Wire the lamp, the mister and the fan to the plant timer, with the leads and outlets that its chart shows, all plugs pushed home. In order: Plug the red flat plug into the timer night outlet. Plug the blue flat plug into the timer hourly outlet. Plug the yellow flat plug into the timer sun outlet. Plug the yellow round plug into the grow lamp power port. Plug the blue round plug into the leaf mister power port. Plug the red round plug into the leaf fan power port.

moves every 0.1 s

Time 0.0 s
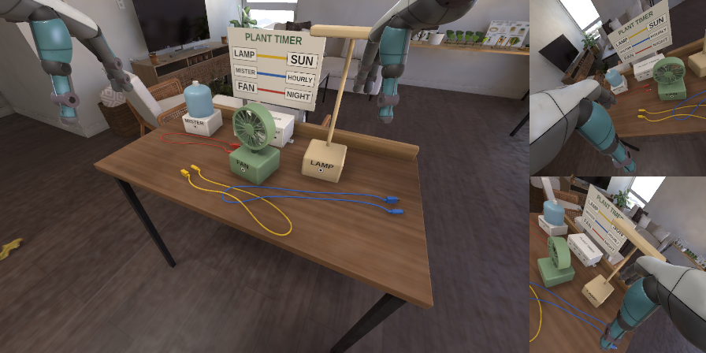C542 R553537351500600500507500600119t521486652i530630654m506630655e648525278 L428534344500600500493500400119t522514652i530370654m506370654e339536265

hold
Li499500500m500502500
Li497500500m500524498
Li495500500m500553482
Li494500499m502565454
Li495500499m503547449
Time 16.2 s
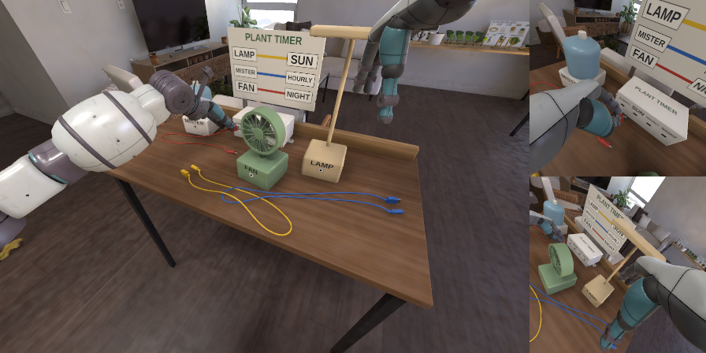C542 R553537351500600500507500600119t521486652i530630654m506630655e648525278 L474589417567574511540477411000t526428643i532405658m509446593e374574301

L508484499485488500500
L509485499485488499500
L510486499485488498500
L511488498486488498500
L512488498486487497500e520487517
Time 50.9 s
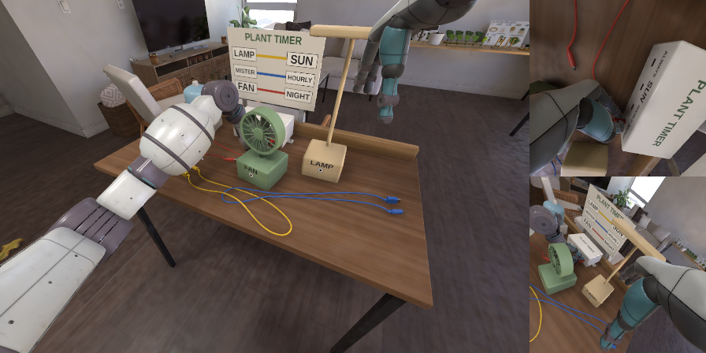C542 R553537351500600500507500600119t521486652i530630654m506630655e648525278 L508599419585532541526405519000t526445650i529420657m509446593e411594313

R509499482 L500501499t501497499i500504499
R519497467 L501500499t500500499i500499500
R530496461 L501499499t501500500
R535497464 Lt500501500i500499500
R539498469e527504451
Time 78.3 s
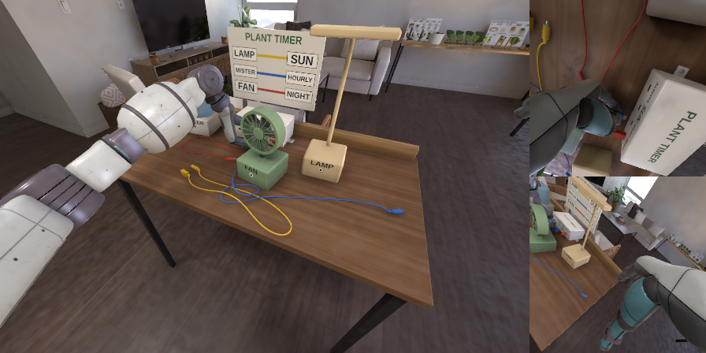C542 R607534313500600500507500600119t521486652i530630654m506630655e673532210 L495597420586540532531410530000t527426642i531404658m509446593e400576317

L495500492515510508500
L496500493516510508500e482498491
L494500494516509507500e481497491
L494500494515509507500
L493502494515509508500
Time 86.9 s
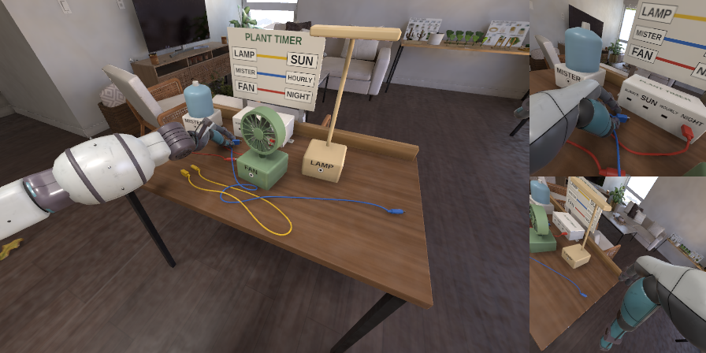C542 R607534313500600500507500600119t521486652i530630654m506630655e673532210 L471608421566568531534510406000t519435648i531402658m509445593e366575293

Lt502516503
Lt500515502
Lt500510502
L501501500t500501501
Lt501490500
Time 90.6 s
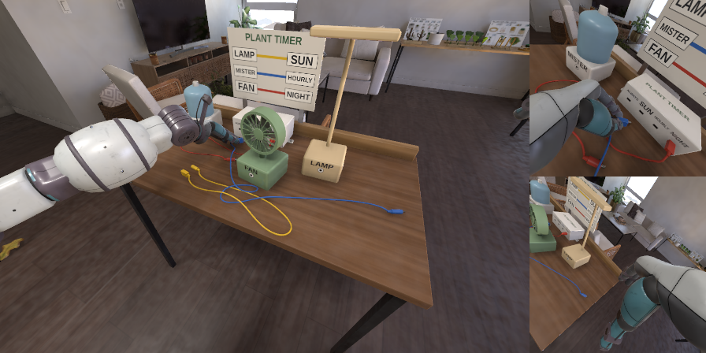C542 R607534313500600499507500600119t521486652i530630654m506630655e673532210 L475602418575561525549475416000t522441651i530415658m509446593e369573297

L507496497485492491500
L507497497486492491500
L507498497486492491500
L507498497486491491500
L507498497486491491500e507497508
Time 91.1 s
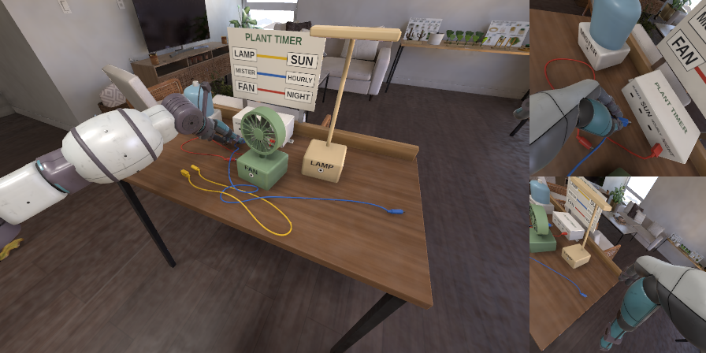C542 R607534313500600500507500600119t521486652i530630654m506630655e673532210 L479601416581554522554447434000t522441651i530415658m509446593e373574300

L507498497486492491500
L507498497486492491500
L507498497485492491500
L507499498485492490500
L507499499486492490500
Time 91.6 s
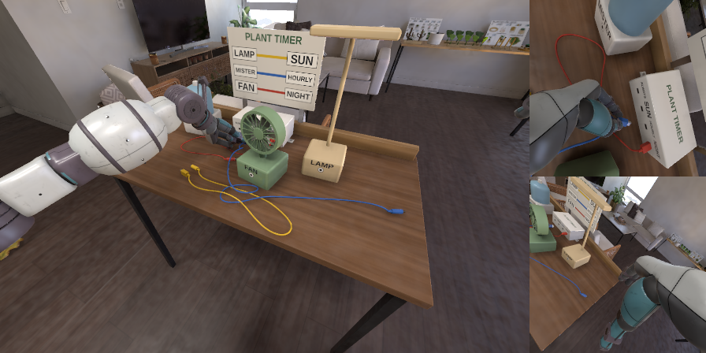C542 R607534313500600500507500600119t521486652i530630654m506630655e673532210 L482599414586545523550424460000t522440651i530415658m509446593e377574303

L507500499486491491500
L507499498486491491500
L507499499486492491500
L507499500486492491500
L508500500486492490500e509501506
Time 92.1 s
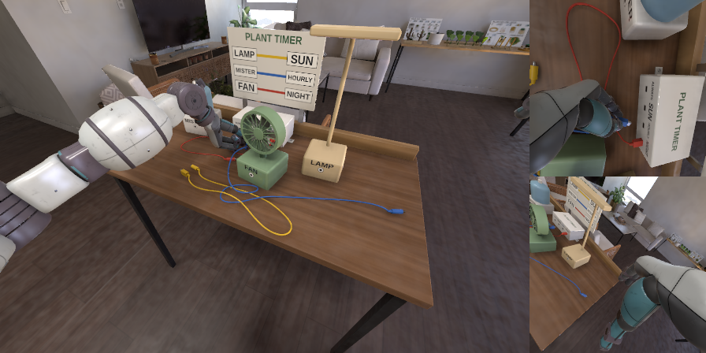C542 R607534313500600500507500600119t521486652i530630654m506630655e673532210 L486598414589536526540409488000t522440651i530415658m509446593e381576306

L507500501485491490500
L507499502486491490500
L507500503486492491500
L507501504486492491500
L507499505486492491500
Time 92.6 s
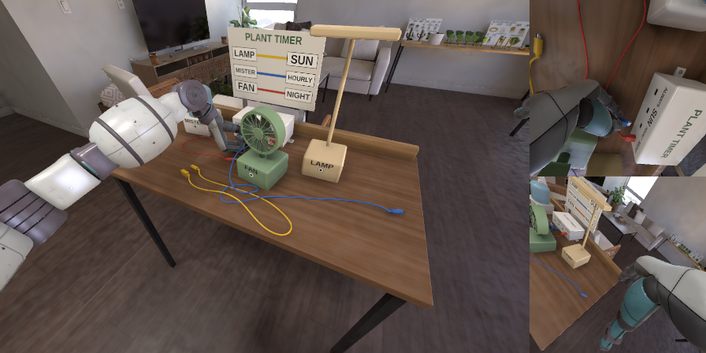C542 R607534313500600500507500600119t521486652i530630654m506630655e673532210 L490598415590528532523404518000t522440651i530415658m509446593e386578309

L507500506489494493500
L507500508493496495500
L506499506
hold
hold
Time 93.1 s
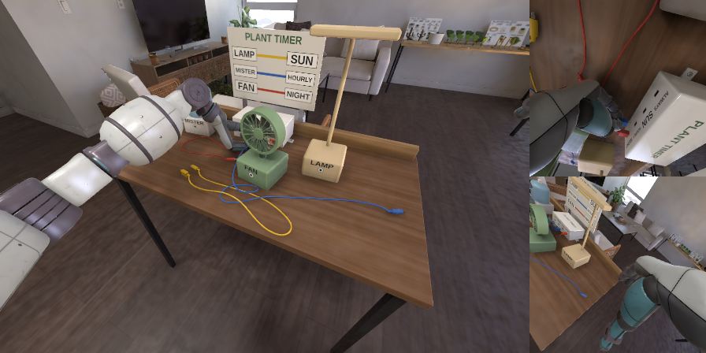C542 R607534313500600499507500600119t521486652i530630654m506630655e672532210 L493598418590525535514406530000t522440651i530415658m509446593e391579311

hold
L500500502499498502500
L501500505497497504500
L503499506
L503501505
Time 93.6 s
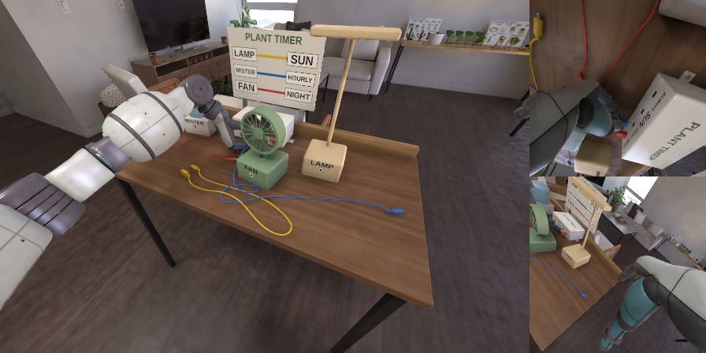C542 R607534313500600500507500600119t521486652i530630654m506630655e673532210 L493597420588529537516407533000t522440651i530415658m509446593e393577313

hold
hold
hold
hold
L501499501
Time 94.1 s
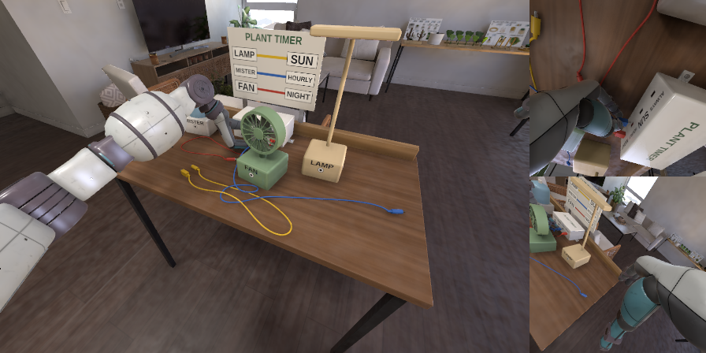C542 R607534313500600500507500600119t521486652i530630654m506630655e673532210 L494598421588529537517407533000t522440651i530415658m509446593e394577313

L502499502
L502500503
L501500503
L501500503
L502500503
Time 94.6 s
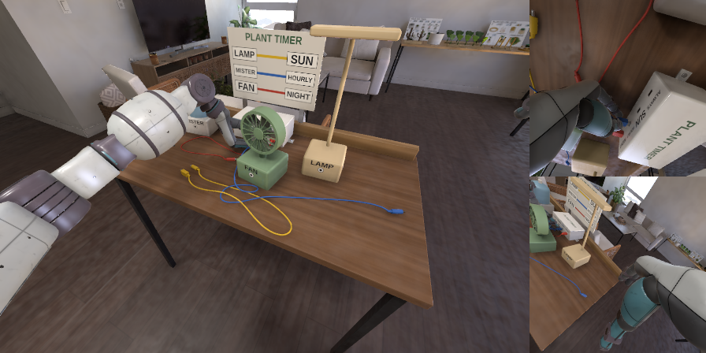C542 R607534313500600500507500600119t521486652i530630654m506630655e673532210 L494598422588529537517407533000t522440651i530415658m509446593e395577314

L502500502501499502500
L503499502501499504500
L502499502500500501500
L502500502499500497500
L501501503498500495500
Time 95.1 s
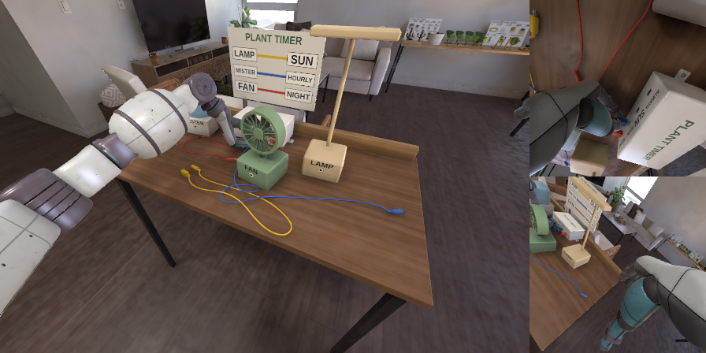C542 R607534313500600500507500600119t521486652i530630654m506630655e673532210 L494598422588529537517407534000t521440651i530415658m509446593e396576315

L501501503498500495500
L502500502500500498500
L503499502502500502500
hold
hold
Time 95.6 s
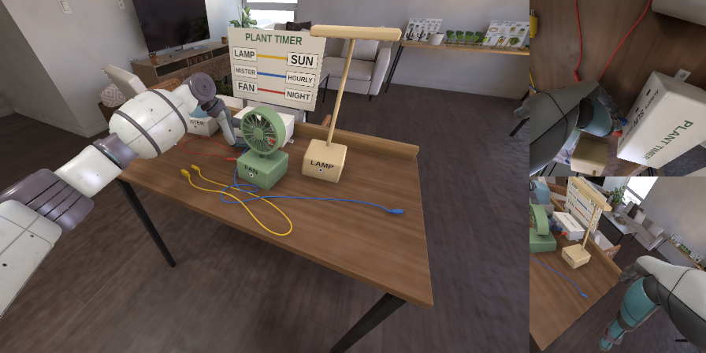C542 R607534313500600500507500600119t521486652i530630654m506630655e673532210 L494597423588529537517407534000t521440651i530415658m509446593e396576315

hold
L506500500502494503500e496496500
L509500499503489506500
L508498500499491503500
L503498503494497497500
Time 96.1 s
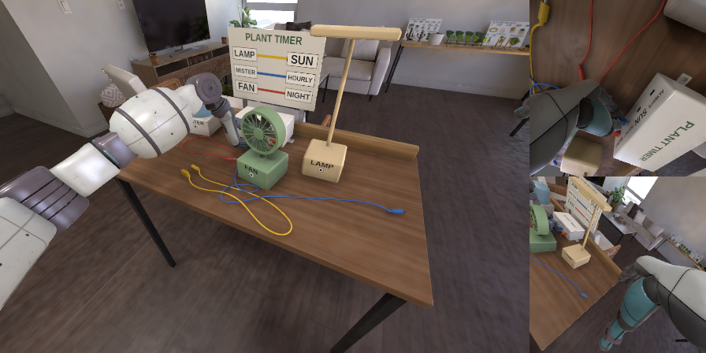C541 R607534313500600500507500600119t521486652i530630654m506630655e673532210 L496597423582533546517408536000t521439651i530415659m509446593e395575315

L499499506493505493500
L497501507496511492500
L497502507501514493500
L497502506505514495500
L500502504508509499500
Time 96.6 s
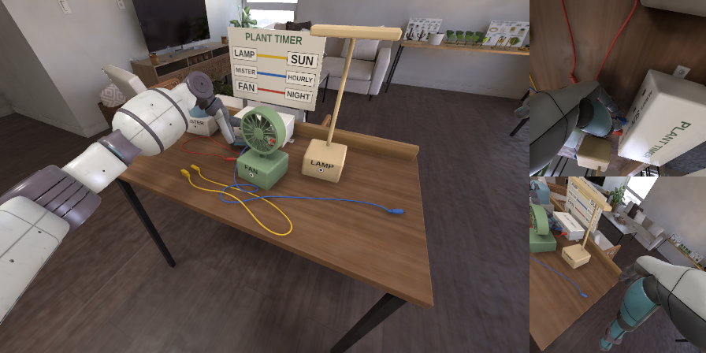C542 R607534313500600500507500600119t521486652i530630654m506630655e673532210 L494597424593526528515407535000t521439651i530414659m509446593e399576317

L503502501510502503500
L506500498509495506500
L507499497505489506500
L508498497501486505500
L509498498497486503500e498494501
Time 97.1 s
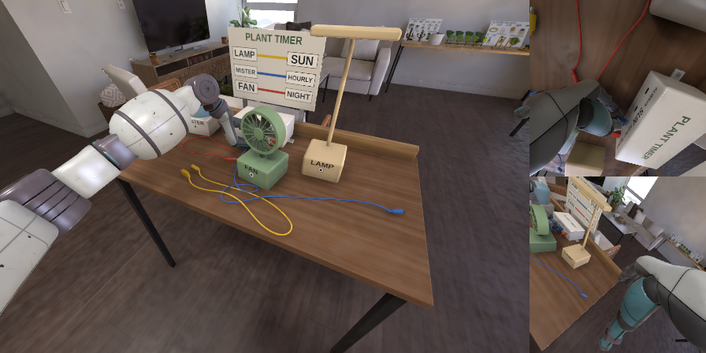C542 R607534313500600500507500600119t521486652i530630654m506630655e673532210 L496597423585531543519407530000t522439651i530414659m509446593e395576314

L507498501494491499500
L504499503494497496500
L500501505497505495500
L499501506501510496500
L500501505502508498500
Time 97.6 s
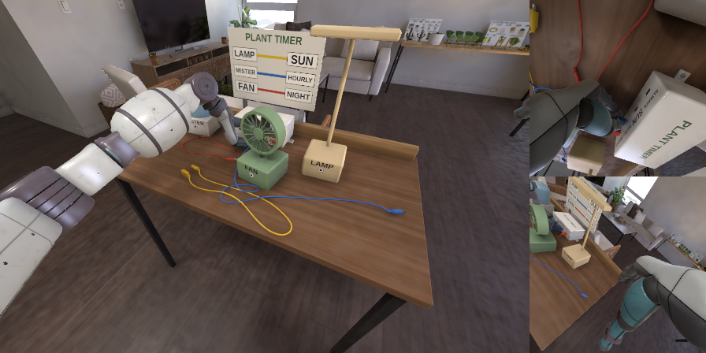C542 R607534313500600500507500600119t521486652i530630654m506630655e673532210 L495597424588530538516408535000t521439651i530414659m509446593e397575315

hold
hold
Lt503499497
Lt504495495
hold
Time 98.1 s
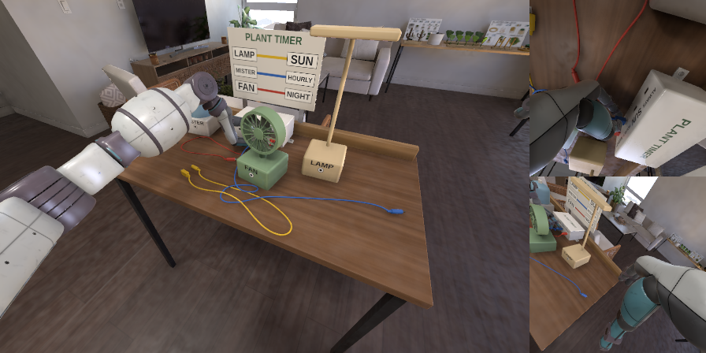C542 R607534313500600500507500600119t521486652i530630654m506630655e673532210 L495597424588530537517408534000t522440649i530415658m509446593e397575316

Li500510498
Lt503495496
Lt503495495
hold
hold
